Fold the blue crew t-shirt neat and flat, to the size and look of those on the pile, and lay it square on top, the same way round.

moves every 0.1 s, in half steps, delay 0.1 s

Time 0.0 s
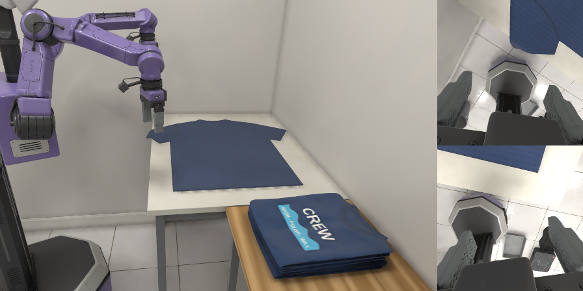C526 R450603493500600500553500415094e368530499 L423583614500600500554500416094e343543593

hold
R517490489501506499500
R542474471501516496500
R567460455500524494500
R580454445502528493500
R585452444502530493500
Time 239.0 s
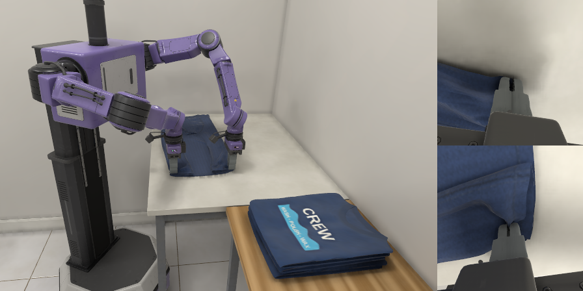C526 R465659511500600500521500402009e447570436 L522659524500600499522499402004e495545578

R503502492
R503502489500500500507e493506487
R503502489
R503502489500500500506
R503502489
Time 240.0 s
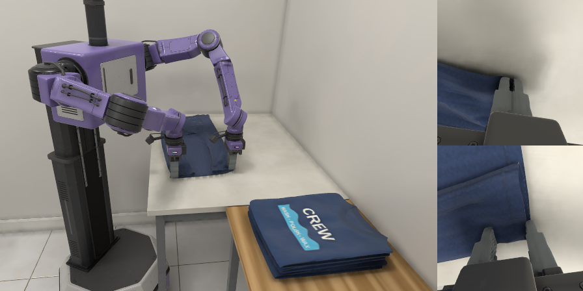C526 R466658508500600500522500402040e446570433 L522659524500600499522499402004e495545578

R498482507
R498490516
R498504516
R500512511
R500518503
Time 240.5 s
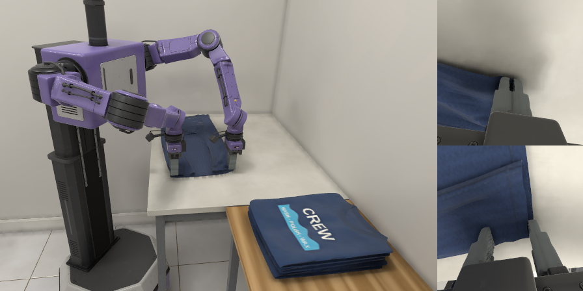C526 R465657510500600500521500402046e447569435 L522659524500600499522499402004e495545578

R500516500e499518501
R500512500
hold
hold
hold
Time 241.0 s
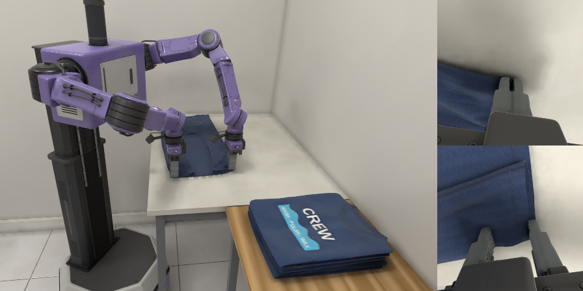C526 R465659510500600500521500402046e447571435 L522659524500600500522500402004e495545578

R499504501500500500490
R499504504
R500504506500500500497
R500504506500500500490
R500504506501500501494
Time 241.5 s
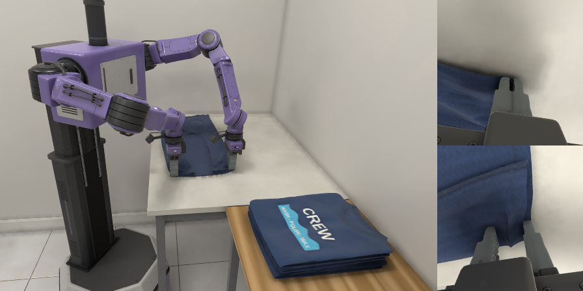C526 R465659511501600500521500402027e447571436 L522659524500600499522499402004e495545578

R499504504500500500497
R498504507
R498504507499500501490
R498504507500500503490
R498504507501500501490
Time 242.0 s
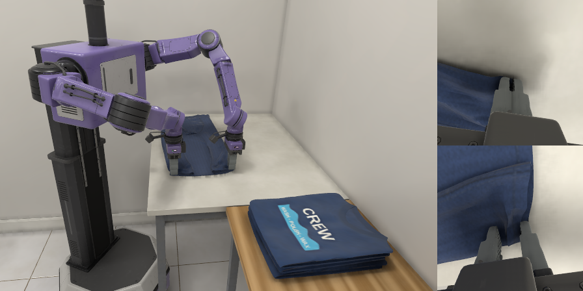C526 R465659512500600500522500402018e448571437 L522659524500600499522499402004e495545578

R500506506500500500496
R498504507500500500491
hold
R497504506500500500497
R498504507
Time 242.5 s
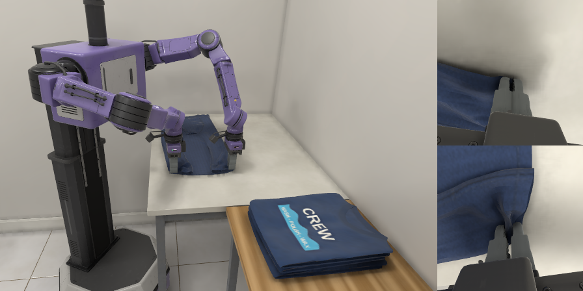C526 R465659513500600500521500402007e448571438 L522659524500600499522499402004e495545578

R498504507
R498504507
hold
R499504504
hold
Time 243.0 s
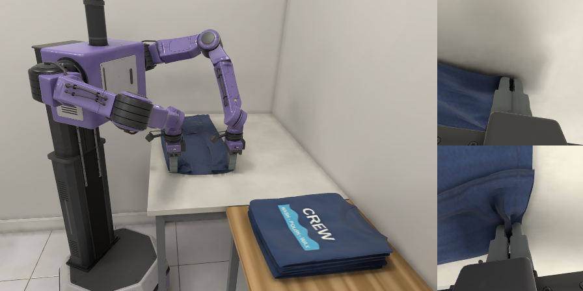C526 R464659514501600500522500402007e448571439 L522659524500600500522499402004e495545578

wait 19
L500502500
R500500497 L501498499
R502494493 L501494496
R503492486 L503492486
R506490475 L506490475
R508492462e485494470 L508492462
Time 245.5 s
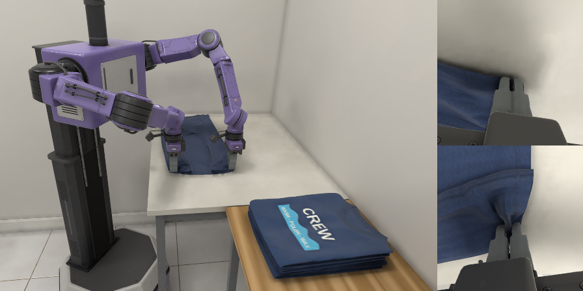C526 R465658513500600500522500402007e448570437 L522658523500600500521500402004e495545577

R509494452e480496461 L509494452
R511498445e475500457 L511498445
R514498439e471500453 L513498438
R514500437 L514500437
R513500435 L514500437
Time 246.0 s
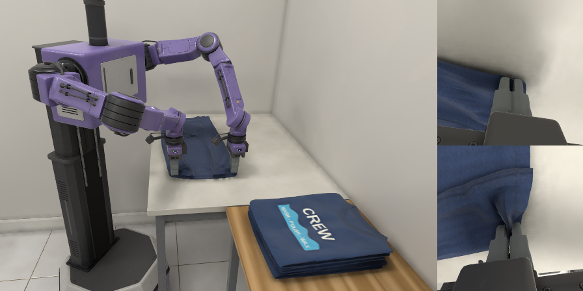C526 R467657503500600500522500402007e443569428 L525657513500600500522500402004e494549569

R513500438 L513500438
R512500444 L512500444
R511500451 L511500451
R508500459 L509500458e495528472
R506500469 L506500469
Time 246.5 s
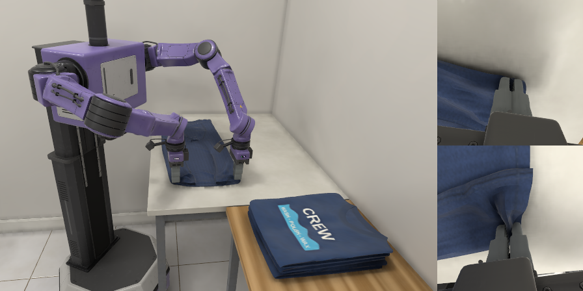C526 R469657491500600500522500402007e437567421 L527657501500600500521500402004e493554560

R505500476 L506500477
R503500486 L503500486
hold
hold
hold
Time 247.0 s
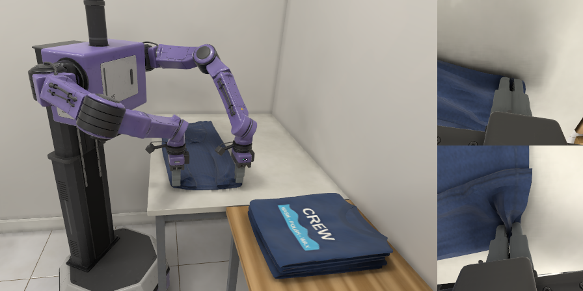C526 R470657487500600500522500402007e435567419 L528657497500600500521500402004e492557558

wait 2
R500496503 L499496504
R498492507e501500501 L498492510
R497484517e506498506 L497484517
R492478524 L495476524
R491468534 L491468534
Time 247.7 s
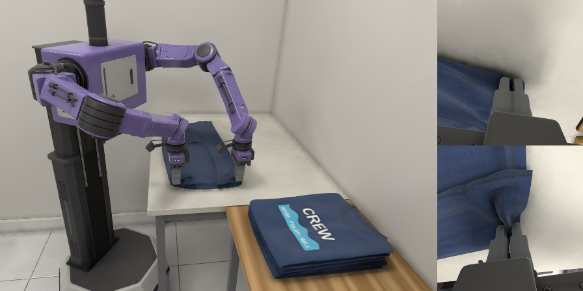C526 R470655489500600500522500402007e436567420 L528655499500600500521500402004e493554560

R491460539 L491460542
R491452548 L488452551
R489446552e523470530 L488446556
R488440559e525468534 L485440562e496440565
R486436563e526464539 L485434568e493442571
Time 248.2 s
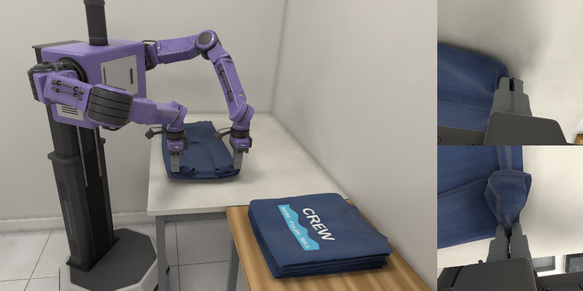C526 R468645499501600500521500402007e440561425 L525645509501600499522499402004e493542571

R483432569e527460546 L483430572e489442578
R483428572e526456550 L484426576e482440579
R482426573e526454553 L483426577e476442582
R484426573e523452556 L483426577e472448580
R484424573e520452558 L483426577e469452583
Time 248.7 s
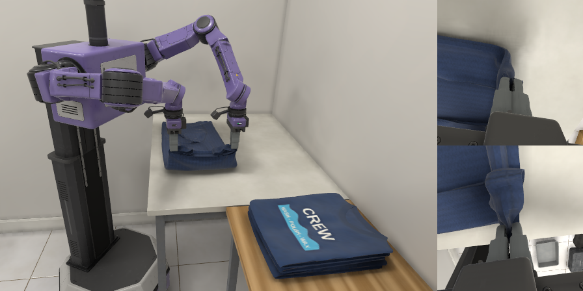C526 R464630513501600500522500402007e446552435 L522630525501600499521499402004e489530587

R484426573e517454558 L483426577e463456583
R483428572e514454558 L483426575e460462580
R483430569e510458557 L483430572e459468578
R485434565 L485432568e459474573
R485440559 L486438563e459480567
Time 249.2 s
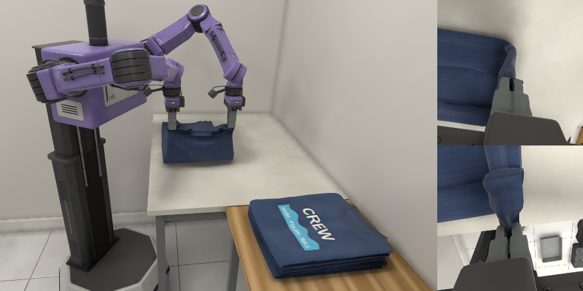C526 R461615528501600500521500402007e449542447 L519615540501600499522499402004e481522605

R488448551 L489446555
R489456544 L491454548
R494464534 L494466537
R495474524 L494474525
L497486514
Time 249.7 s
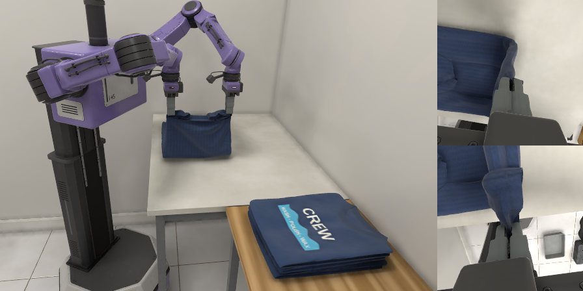C526 R459606537500600500522500402007e449537455 L517606549500600499521499402004e474519614

hold
hold
R500500500 L500500500
hold
hold
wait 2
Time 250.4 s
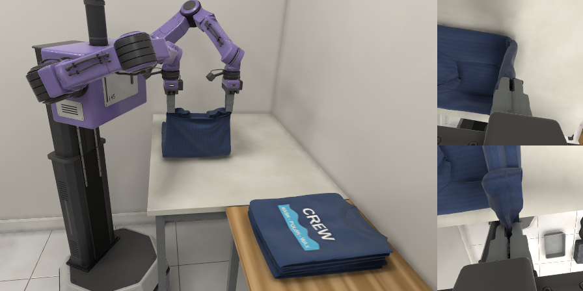C526 R459606538500600500522500402007e449536456 L516606550500600500522500402004e474519615

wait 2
R499498499 L501500499 B500500502
R500498497500502500500 L501500496500502500500 B500500504
L500500494 B500500506
R500500494 L500498492 B500500508
R500500494500502500500 L502498490500502500500 B500500510
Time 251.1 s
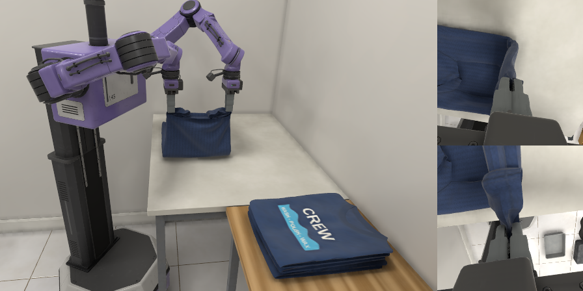C526 R459605538500600500522500402007e450536456 L516606551500600500522500402004e473519616

R500500492500504500500 L502498487500504500500 B500500512
R500500492 L502500482 B500500514
R500500489500506500500 L502500479500506500500 B500500516
R500500486500506500500 L503500475500506500500 B500500518
R502500482500508500500 L505500470500508500500 B500500519
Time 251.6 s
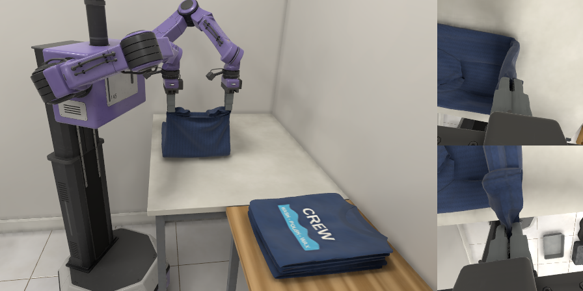C526 R459606540501600500524500403007e453535457 L516606554500600500524500403004e470519617

R500500480499508501500e498502480 L505500465500508500500e517502475 B500500520
R500500477499508501500 L505500459500508500500e519504471 B500500521
R502500476500510500500 L505500456500508500500e520504469 B500500523
R503500475500510500500 L507500455500510500500 B500500524
R502500473500510500500 L508500453500510500500 B500500525
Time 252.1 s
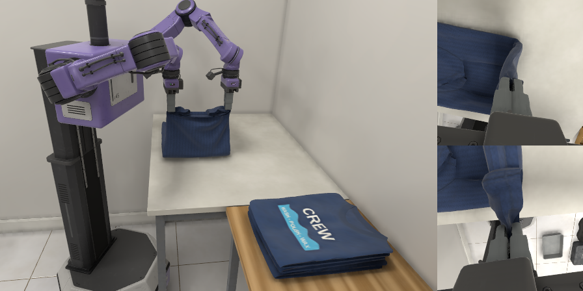C526 R459606541500600500526500403007e458535458 L516606556500600500526500403004e467519617

R502498473500510500500 L508500451500512500500 B500500525
R502500470500512500500 L508498448499512499500 B500500525
R502500470500512500500 L507498446499512499500 B500500525
R503500469500512500500 L508498445499512499500 B500500526
R502498470500512500500 L508500445500512500500e522508459 B500500526
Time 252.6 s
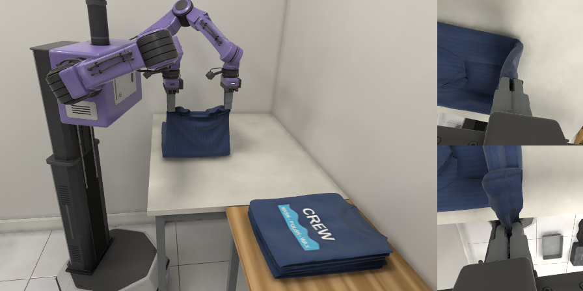C526 R459606541500600500527500404007e463534459 L515605557500600500526500404004e464519615

R502498470500512500500 L510500446500512500500e523510461 B500500526
R502500470499512501500 L508500445500512500500e522510462 B500500525
R503500469499512501500 L508500445500512500500 B500500524
R503500469500512500500e495502469 L508500445500512500500 B500500523
R502500468500512500500 L508500445500512500500 B500500523
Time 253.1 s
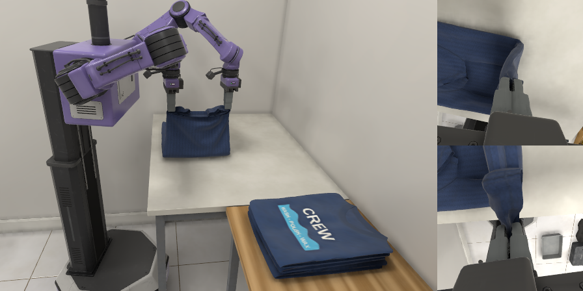C526 R459606541500600500527500404007e468533460 L515606557500600500527500404004e462521614

R502500470500512500500 L508500448500512500500 B500500522
R502500473500512500500 L508500451499512499500 B500500520
R503498475500512500500 L508500453499510499500 B500500519
R502498476500510500500 L507500455499510499500 B500500517
R502500476500510500500 L506500458500510500500 B500500516
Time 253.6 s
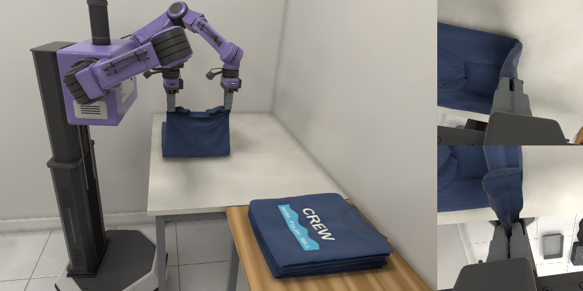C526 R459605541500600500526500403007e472532460 L516606556500600500526500403004e459522611

R502500476500508500500 L505500459500510500500e515512472 B500500514
R502500479500508500500 L506498463500508500500e513512476 B500500512
R502500482500508500500 L505500468500506500500e512510480 B500500510
R502500484 L503498472500506500500 B500500508
R500500486500506500500 L502500476500506500500 B500500506
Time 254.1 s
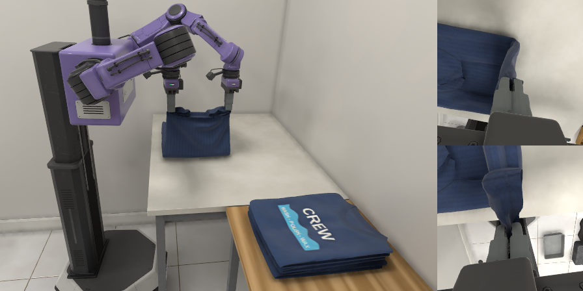C526 R459606540500600500524500403007e474531459 L516606554500600500524500403004e459524609

R500500489e499504490 L503500480 B500500504
R499500490500504500500e499504493 L503500483500504500500
R500500492e499504496 L503500486
Re499502496 L502500490
R501498496500502500500 L500500492500502500500
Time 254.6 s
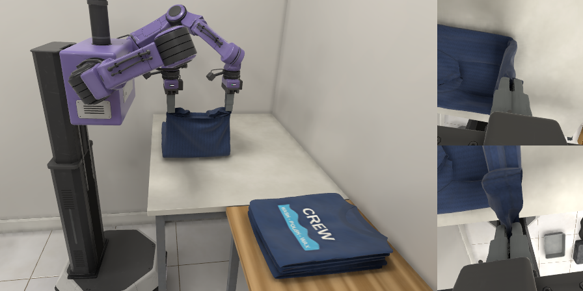C526 R459606538500600500522500403007e474532458 L517606551500600500522500403004e459525607

hold
R499500499
hold
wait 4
R498494507 L498494507
R497486514 L495486515
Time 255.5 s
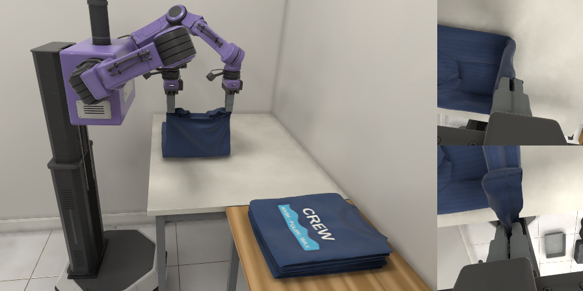C526 R459606538500600500522500402007e474532457 L516606550500600500522500402004e459525607

R494474525 L494474528
R491462537 L491462539
R488450551e492472547 L488448554
R485440559e489470555 L485440562
R483438566e487470562 L484436570
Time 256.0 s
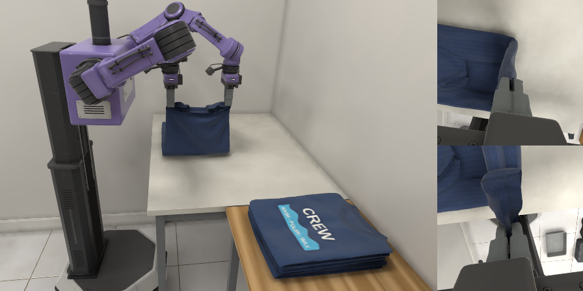C526 R458599544500600500522500402007e472527465 L515599557500600499522499402004e455520614

R483442572e486470566 L483442575
R483460575e487478573 L482460579
R483480577500500500500e491490578 L481482582
R482506579e494502581 L481508582
R482528579e497514583 L481528582
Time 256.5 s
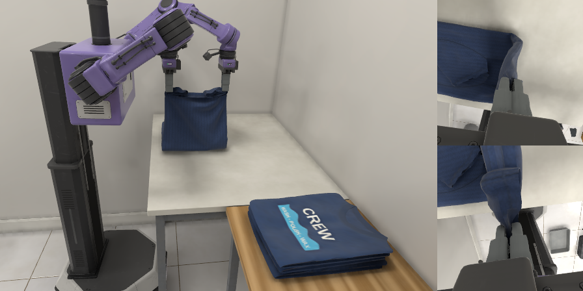C526 R454590559500600500522500402007e470523480 L511590573500600499522499402004e446518626

R482552579e498524585 L481550582
R483568577e500534586 L481568582
R483576575e497540583 L482576579
R484574570e496542576 L483574572
R486566558e493538565 L487562562
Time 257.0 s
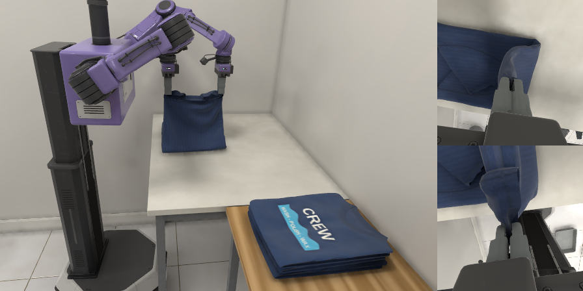C526 R451601575500600499522499402007e469529498 L508602590500600499522499402004e442523638

R489552546e493532551 L489550549
R491540534 L491538537
R494526523 L492526524
R496516513 L496514513
hold
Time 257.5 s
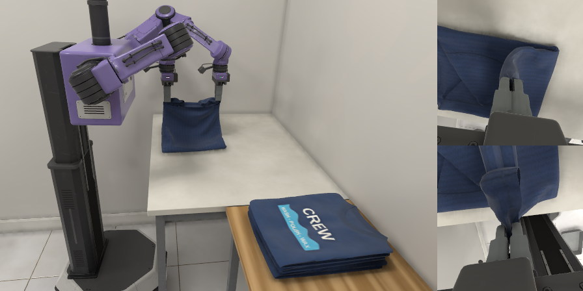C526 R449611584500600500522500402007e468534506 L506611599500600500522500402004e440527643

hold
L500500500
hold
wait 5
R504500499 L503498497501500499500 B500500501
R509500497 L507498496 B498500503
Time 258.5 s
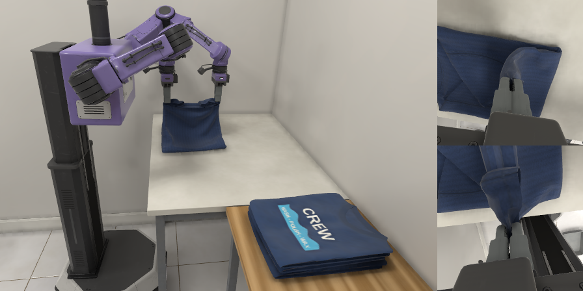C526 R448611585500600500522500402007e468534506 L505611599500600500522500402004e440527643

R516500496500502500500 L516498493 B495500508
R521498496 L523500492500502500500 B491500512
R527498496500504500500 L530498491500504500500 B489500517
R534498495500504500500e512508489 L537500487500506500500 B487500519
R543500492500506500500e513508485 L546498481500506500500e537512475 B486500521
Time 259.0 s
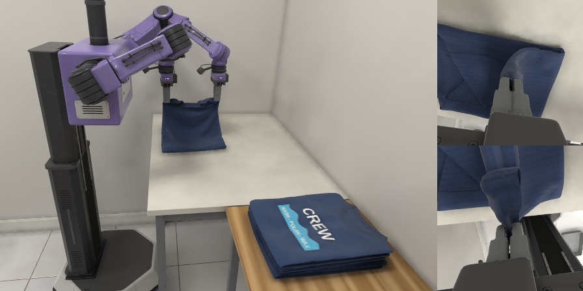C526 R447611586500600500524500403007e466535507 L503611602500600500524500403004e435528642

R548500490500508500500e515508480 L553500474500506500500 B485500522
R551500487500508500500e513504479 L557500470499508499500 B485500522
R550500485500508500500e515504478 L556500469500508497500 B486500521
R547498485500508500500e515502478 L552500467500510497500 B488500518
R543500484500510500500e513500479 L547500466501510499500 B490500516
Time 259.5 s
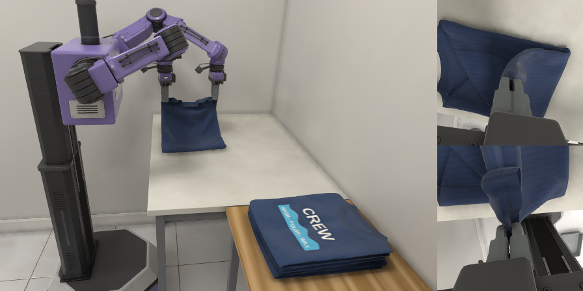C526 R445611588500600500526500404007e464536508 L502611605500600500526500404004e429531637

R537500484500510500500e510498479 L542500465500508500500 B492500511
R529500484500508500500e509498480 L532500469500508500500 B495500507
R520500483500506500500 L522500471500506500500
R513500485500506500500 L516500473500506500500 B500500502
R509500486 L513500476500504500500 B501500502
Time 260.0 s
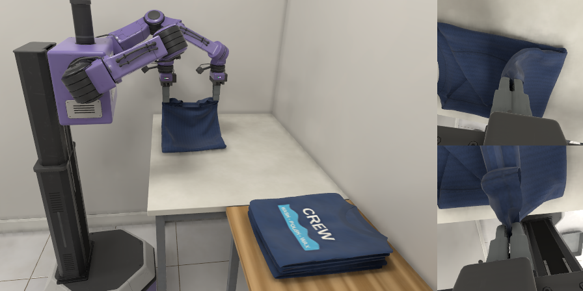C526 R447611586500600500524500403007e464535506 L504611602500600500524500403004e430533632

R504500487500504500500 L509500480500504500500 B502500505
R502498490500504500500 L503500483 B502500507
R500500492 L500500486500504500500 B502500510
R499500490500504500500 L500500486 B502500512
R499500487 L502498482500504500500 B503500514
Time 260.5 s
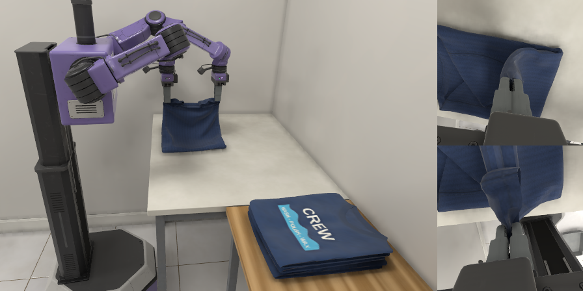C526 R448611586500600500523500403007e466534507 L505611601500600500523500403004e430533632

R500500486500504500500 L505500476500504500500 B503500515
R503500483500506500500 L506500469500506500500 B504500517
R503500480500508500500 L508500465500508500500 B504500519
R503498477500508500500e507496482 L508498462500508500500 B505500520
R505498476500508500500 L509500461500508500500 B505500521
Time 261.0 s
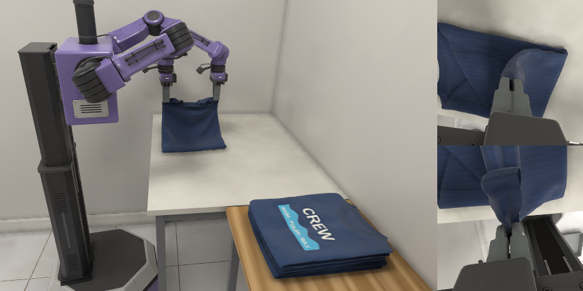C526 R447611587500600500525500403007e470533510 L503611604500600500525500403004e428533632

R505500473500508500500 L511500456500508500500 B505500522
R509500472500510500500 L512500452500510500500e519510479 B505500524
R508500470500510500500 L512500449500512500500e519508476 B505500525
R508498468500512500500 L514498448499512499500e520508475 B505500525
R508500468500512500500 L515500447499512499500e522504471 B505500525
